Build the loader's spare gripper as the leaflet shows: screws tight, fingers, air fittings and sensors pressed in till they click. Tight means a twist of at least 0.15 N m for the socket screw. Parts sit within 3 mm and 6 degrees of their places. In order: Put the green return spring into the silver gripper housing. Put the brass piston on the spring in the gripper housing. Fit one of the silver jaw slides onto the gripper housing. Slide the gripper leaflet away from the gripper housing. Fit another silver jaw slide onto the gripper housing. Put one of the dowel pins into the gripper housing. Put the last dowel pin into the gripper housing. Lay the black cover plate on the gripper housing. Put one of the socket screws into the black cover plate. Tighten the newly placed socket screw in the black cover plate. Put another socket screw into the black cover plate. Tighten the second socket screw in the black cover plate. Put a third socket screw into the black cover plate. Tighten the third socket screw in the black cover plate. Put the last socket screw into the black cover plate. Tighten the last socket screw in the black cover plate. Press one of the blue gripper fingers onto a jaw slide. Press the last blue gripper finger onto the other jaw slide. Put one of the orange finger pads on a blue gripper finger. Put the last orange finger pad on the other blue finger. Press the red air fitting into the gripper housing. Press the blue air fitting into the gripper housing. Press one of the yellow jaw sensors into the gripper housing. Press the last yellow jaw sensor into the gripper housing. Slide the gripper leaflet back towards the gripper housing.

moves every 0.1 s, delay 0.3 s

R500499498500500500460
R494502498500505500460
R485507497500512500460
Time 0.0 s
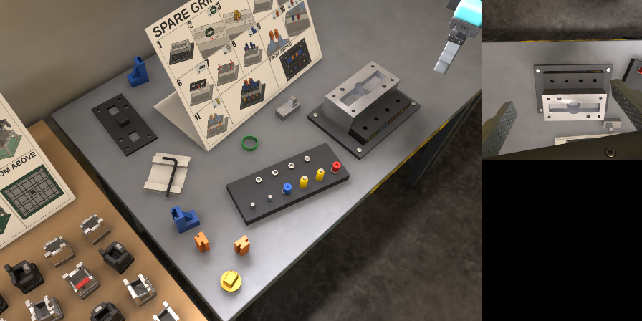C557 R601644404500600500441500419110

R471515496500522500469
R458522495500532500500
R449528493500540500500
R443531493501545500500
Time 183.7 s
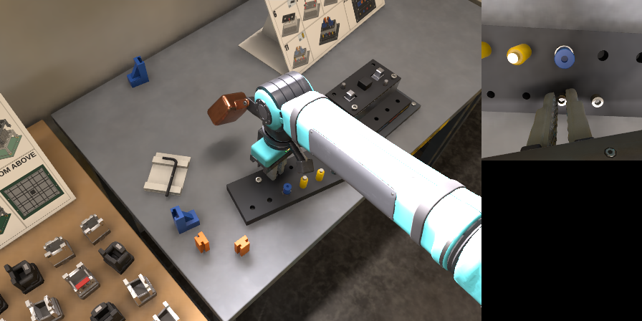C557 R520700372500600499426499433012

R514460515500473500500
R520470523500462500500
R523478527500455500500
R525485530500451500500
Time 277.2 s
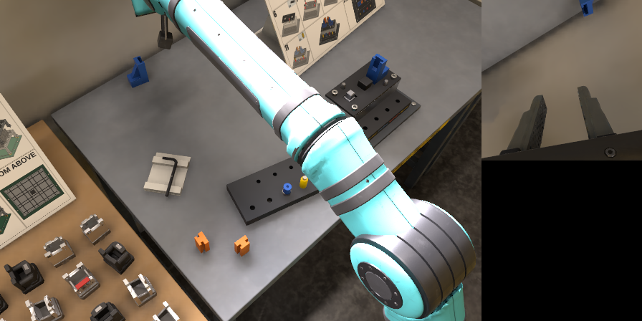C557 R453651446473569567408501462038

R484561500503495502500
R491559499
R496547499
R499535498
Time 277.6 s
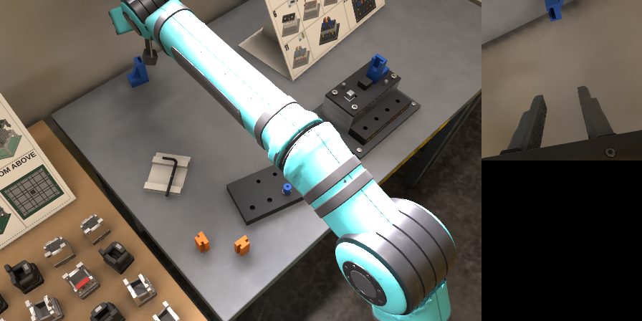C557 R442662447463563568412500452038

R500519498
hold
R500501499
hold
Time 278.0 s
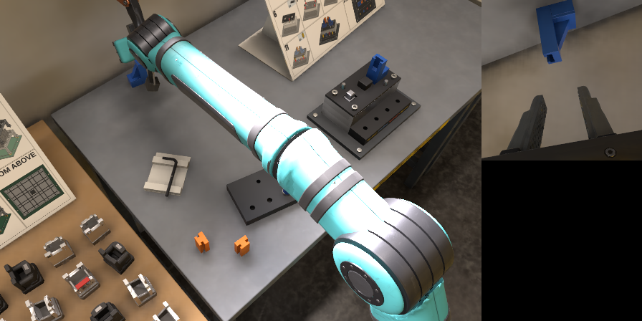C557 R439680447461562568413500450038

R500499499
hold
R501501499501499500493
R501507499
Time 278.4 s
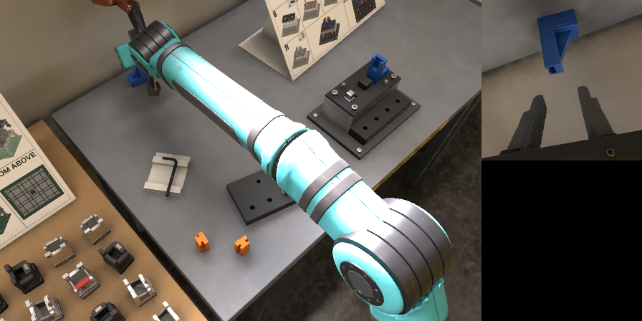C557 R439682447461562568413500450038

R501513499
R501518499
R501518499
R501517499
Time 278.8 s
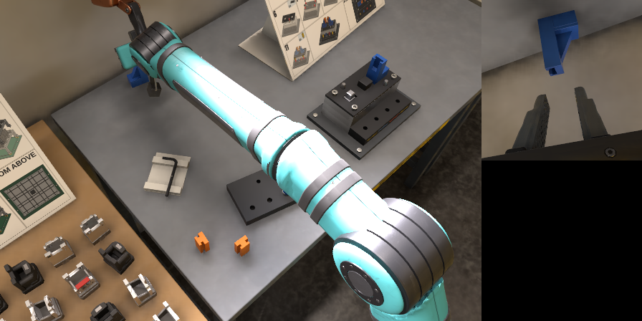C557 R440683447460562568414500450031

R500512498
hold
R500501498
hold
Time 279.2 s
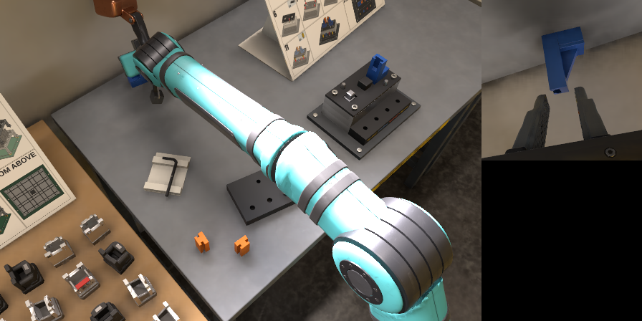C557 R440690447460561568414500450031

hold
R500498499500500500469
hold
hold
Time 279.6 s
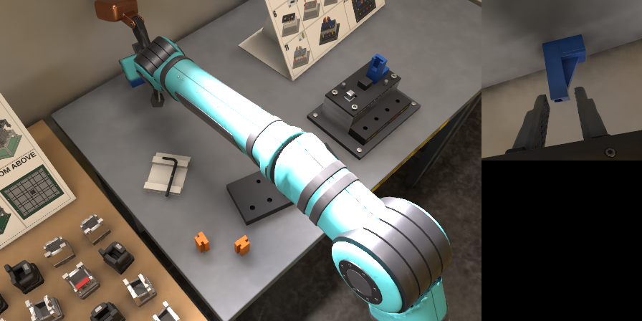C557 R440691447460561568414500450031

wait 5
R501494499
R501485499
R502477498
R503473497
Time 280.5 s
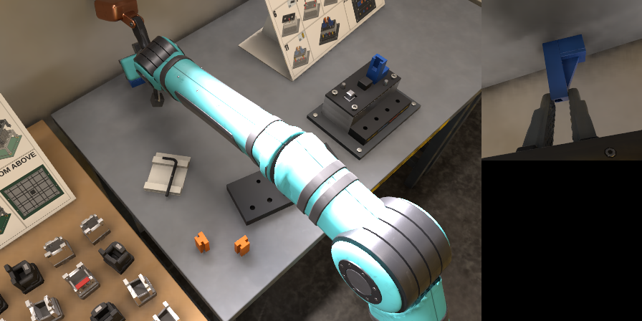C557 R440691447460562568414500450017

R511476493500498500500
R524482487500495500500
R540487480500492501500
R553489473500490501500
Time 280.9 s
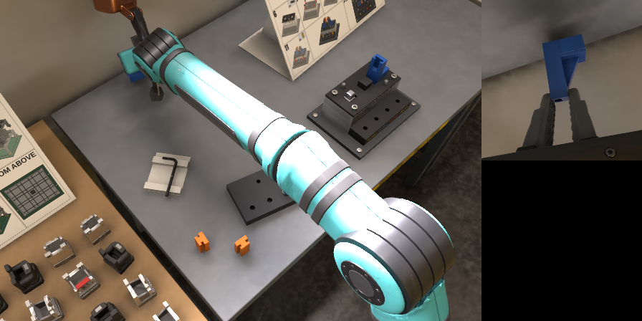C557 R440685447460562568414500449017

R561492470500489500500
R564495468500488500500
R564496468500488500500
R564498468499488500500
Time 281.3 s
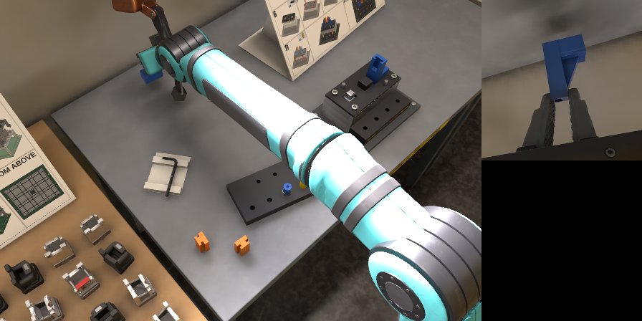C557 R453681441454561564418500442017

R565498468500488499500
R565499468500488499500
R565499467500488499500
R564500467499488500500
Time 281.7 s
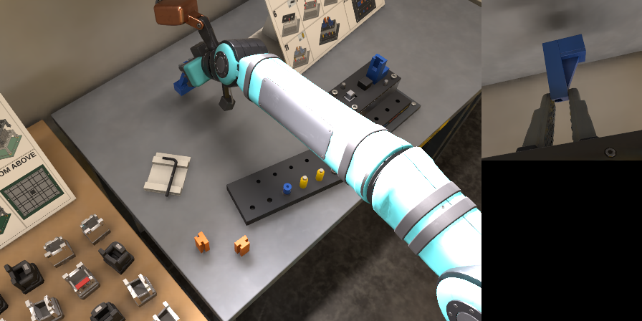C557 R476680430445561557428500431017

R564503468499488500500
R564506468499487500500
R560509470500488500500
R551513474500490499500
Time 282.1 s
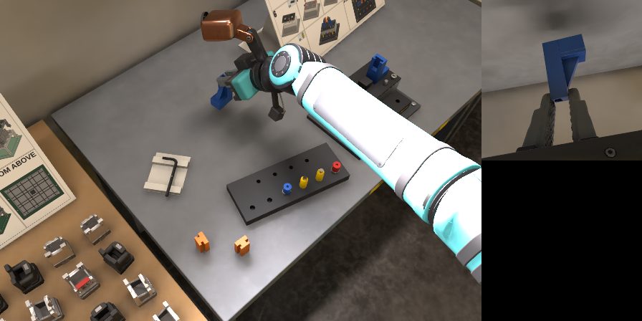C557 R495681421439561550437500423017

R538516480500493499500
R523518488
R511516494
R504510497499499500500
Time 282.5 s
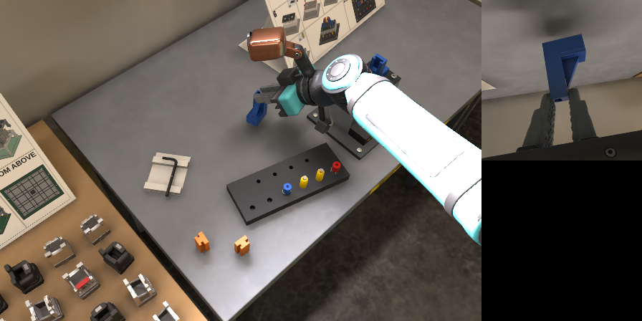C557 R514684412433561542447500415017

hold
hold
hold
R500498499
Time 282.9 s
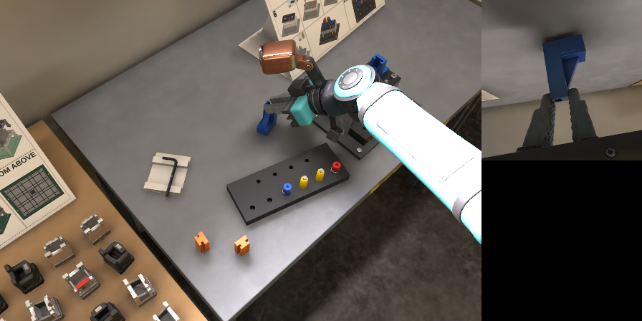C557 R518689410432562540449500414017

hold
R500500499
R500502499
R500503499
R500504499
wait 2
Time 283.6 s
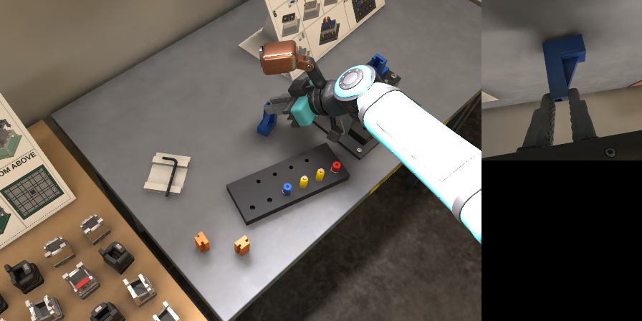C557 R518690410432562540449499414017

R500498499
hold
hold
hold
